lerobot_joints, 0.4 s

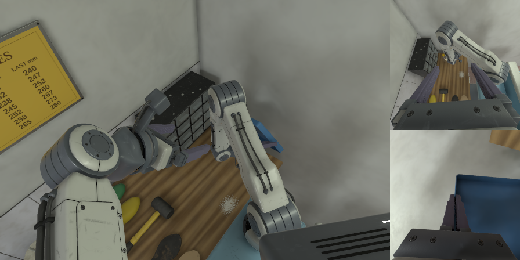R joints 30 57 125 -88 74 153, 430 -542 256, -52 -81 -27, 81 -36 -47, 2. L joints -34 -15 99 38 67 121, 492 -123 695, 7 -73 -68, -100 -7 -3, 80. Torso joints 962. Camera 274 71 1087, 43 -44 -78, -77 -64 -6
{"right_j1.pos": 30.1, "right_j2.pos": 57.4, "right_j3.pos": 125.2, "right_j4.pos": -88.4, "right_j5.pos": 74.3, "right_j6.pos": 153.4, "right_grip.pos": 3, "left_j1.pos": -33.7, "left_j2.pos": -15.1, "left_j3.pos": 99.0, "left_j4.pos": 38.2, "left_j5.pos": 67.3, "left_j6.pos": 120.9, "left_grip.pos": 100, "t1.pos": 962.3}

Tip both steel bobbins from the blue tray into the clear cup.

{"right_j1.pos": 25.7, "right_j2.pos": 63.8, "right_j3.pos": 123.2, "right_j4.pos": -85.0, "right_j5.pos": 79.8, "right_j6.pos": 160.1, "right_grip.pos": 0, "left_j1.pos": -33.7, "left_j2.pos": -15.1, "left_j3.pos": 99.0, "left_j4.pos": 38.2, "left_j5.pos": 67.3, "left_j6.pos": 120.8, "left_grip.pos": 100, "t1.pos": 962.4}
